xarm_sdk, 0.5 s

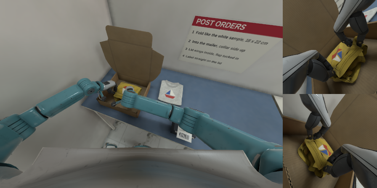R 460 82 67, 10 0 -100, 99 7 10, 4, tips 17 37 124, 20 57 126, 4 56 125. L 503 200 67, 8 -5 -100, -86 49 -10, 0, tips 17 -43 123, 17 -59 124, 4 -56 126. Base. Camera 117 1 619, 56 1 -83, 1 -100 0
right.set_servo_cartesian([459.6, 81.7, 66.8, 174.3, 0.2, 94.0])
right.set_gripper_position(39)
right.move_thumb(16.9, 37.1, 124.0)
right.move_index(20.4, 57.0, 126.0)
right.move_middle(4.2, 55.8, 124.7)
left.set_servo_cartesian([502.7, 200.0, 66.8, -174.5, -0.1, -119.8])
left.set_gripper_position(0)
left.move_thumb(17.3, -43.3, 122.8)
left.move_index(17.5, -59.0, 124.2)
left.move_middle(4.4, -55.8, 125.8)
base.move(0.0, 0.0, 0.0)

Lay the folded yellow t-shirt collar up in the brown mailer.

right.set_servo_cartesian([442.7, 87.8, 41.5, 178.7, -0.1, 94.0])
right.set_gripper_position(0)
right.move_thumb(20.1, 71.5, 106.1)
right.move_index(19.5, 30.9, 112.9)
right.move_middle(4.8, 44.4, 119.0)
left.set_servo_cartesian([485.8, 205.7, 41.2, -178.6, 0.1, -119.9])
left.move_thumb(19.3, -72.3, 106.8)
left.move_index(19.5, -40.3, 116.2)
left.move_middle(4.6, -42.6, 118.9)
base.move(0.0, 0.1, 0.0)
